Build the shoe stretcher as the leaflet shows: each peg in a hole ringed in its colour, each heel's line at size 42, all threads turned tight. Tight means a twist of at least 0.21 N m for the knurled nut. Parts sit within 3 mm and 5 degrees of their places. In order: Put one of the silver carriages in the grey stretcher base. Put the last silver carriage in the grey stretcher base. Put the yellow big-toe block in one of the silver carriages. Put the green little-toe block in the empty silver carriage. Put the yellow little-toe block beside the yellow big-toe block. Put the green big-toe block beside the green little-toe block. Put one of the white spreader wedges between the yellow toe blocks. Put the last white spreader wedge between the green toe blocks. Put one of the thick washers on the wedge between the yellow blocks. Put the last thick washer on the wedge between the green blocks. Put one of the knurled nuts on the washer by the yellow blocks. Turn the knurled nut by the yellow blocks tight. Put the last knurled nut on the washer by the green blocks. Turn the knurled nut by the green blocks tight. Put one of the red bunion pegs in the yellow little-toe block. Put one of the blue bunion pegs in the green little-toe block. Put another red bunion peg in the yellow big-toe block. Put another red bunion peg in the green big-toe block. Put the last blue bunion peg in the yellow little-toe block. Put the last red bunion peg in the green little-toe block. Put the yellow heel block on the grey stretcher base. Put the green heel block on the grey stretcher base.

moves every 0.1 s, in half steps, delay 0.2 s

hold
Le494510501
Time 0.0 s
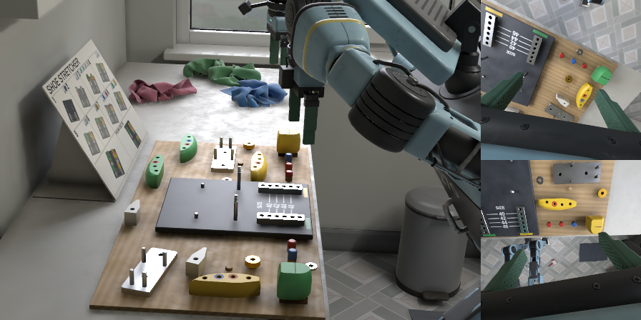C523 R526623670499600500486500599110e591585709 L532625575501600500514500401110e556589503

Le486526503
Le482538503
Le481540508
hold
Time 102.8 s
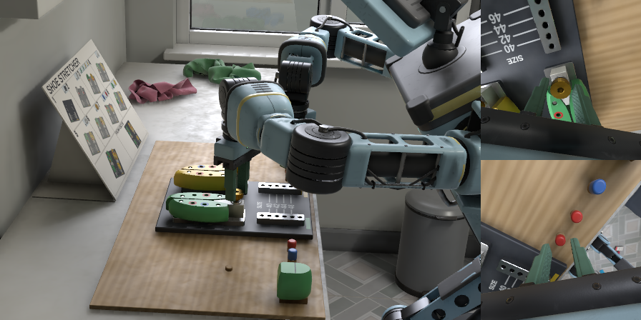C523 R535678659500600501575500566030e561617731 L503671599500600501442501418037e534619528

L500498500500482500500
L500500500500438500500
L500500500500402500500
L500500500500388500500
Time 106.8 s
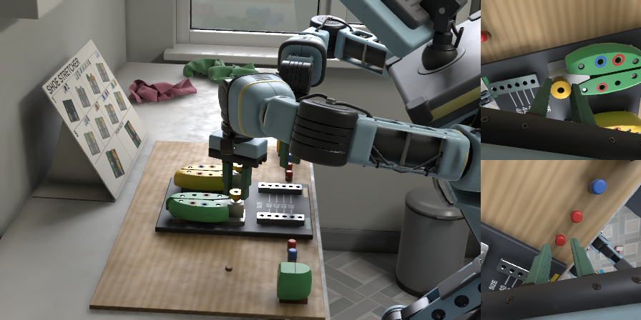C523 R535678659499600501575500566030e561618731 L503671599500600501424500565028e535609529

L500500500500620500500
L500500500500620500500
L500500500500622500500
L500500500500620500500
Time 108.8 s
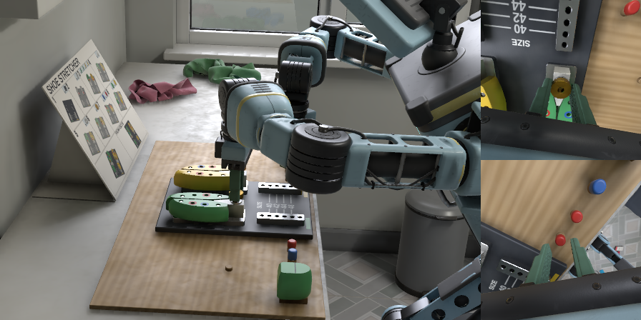C523 R535678659499600501575500566030e561618731 L503671599501600501462501407028e534619528

L500500500500516500500
hold
L500500500500482500500
L500500500500438500500
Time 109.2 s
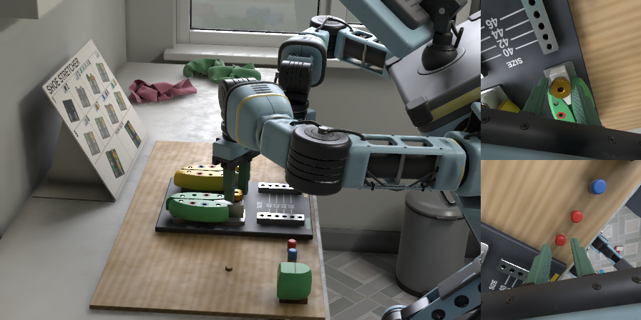C523 R535678659499600501575500566030e561618731 L503671599501600501442501419038e534619528

L500500500500402500500
L500500500500388500500e502492498
L500500500500386500500
L500500500500384500500
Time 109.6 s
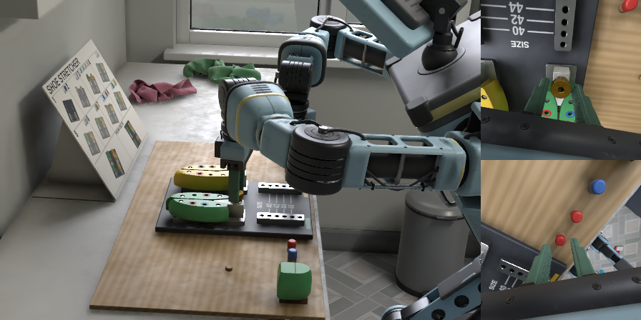C523 R535678659499600501575500566030e561618731 L503672599500600501499501400036e534619528

L500500500500384500500e502486500
L500500500500386500500
L500498500500386500500
L500502500500386500500
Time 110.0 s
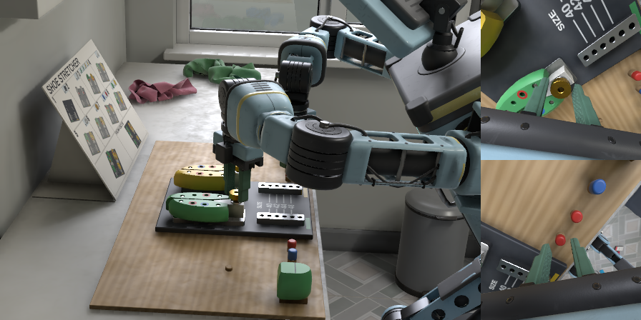C523 R535678659499600501575500566030e561617731 L503671599500600500575500434036e534616528

L500500500500386500500
L500500500500384500500
L500500500500380500500e500488500
L500500500500380500500
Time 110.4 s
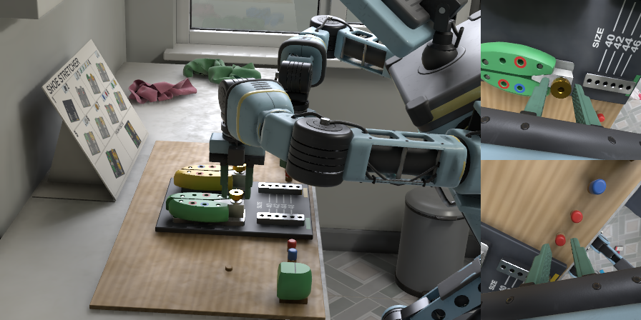C523 R535678659499600501575500566030e561618731 L503672599501600500599499514036e534616528

L500498500500380500500
L500500500500382500500
L500500500500380500500e502484502
L500500500500380500500
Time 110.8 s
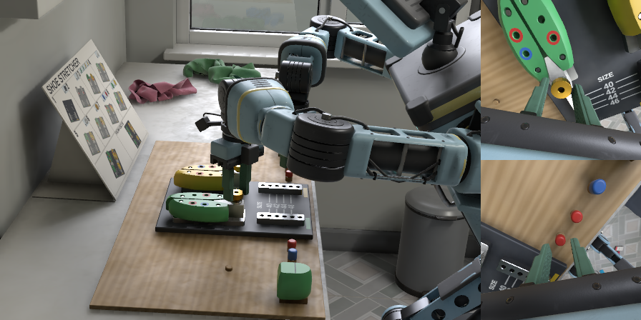C523 R535678659499600501575500566030e561618731 L503671599501600501551499586036e535614528

L500500500498380500500
L502502500500380500500
L500500500500378500500e503482504
L500498500500380500500
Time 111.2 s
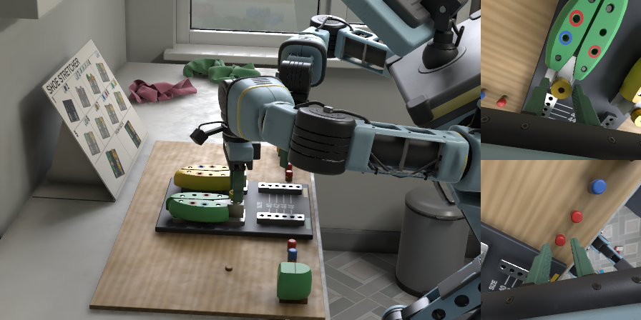C523 R535678659499600501575500566030e561617731 L503672599500600500476500597036e535611528

L500498500500380500500
L500500500500380500500
L500500500500384500464
L500500502500418500500
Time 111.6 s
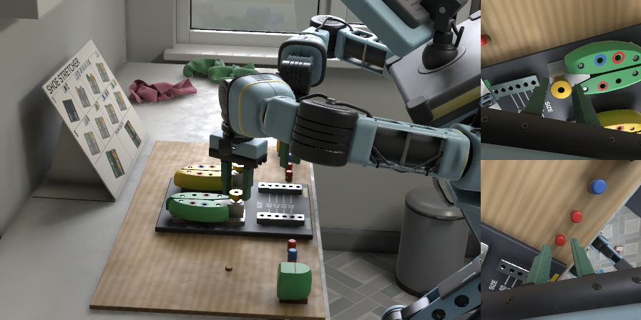C523 R535678659499600501575500566030e561617731 L503671599500600501405500532036e536608529

L500500500500466500500
hold
L500500500500504500500
L500500500500540500500
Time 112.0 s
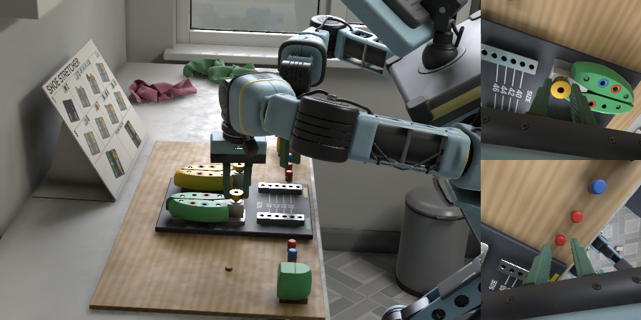C523 R535678659499600501575500566030e561617731 L503671599500600501400500495029e536607529

L500500500500588500500e500504498
L500500500500614500500
L500500500500618500500
L500500500500622500500
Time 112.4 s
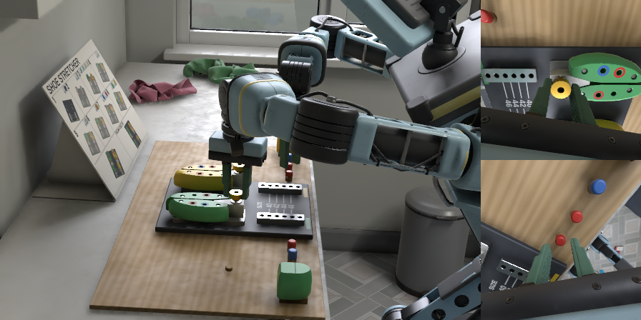C523 R535678659499600501575500566030e561617731 L503671599500600501412500547029e536608529

L500500500500622500500
L500500500500620500500
L500500500500620500500
L500500500500620500500e500508498
